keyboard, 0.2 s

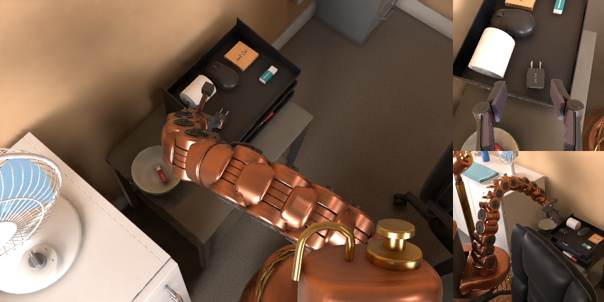R -19 1067 594, 25 74 63, 93 1 -38, 58. Camera 1752, 2 91 42, 100 -3 0

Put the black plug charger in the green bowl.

> d12 f6 w8 k1 e3
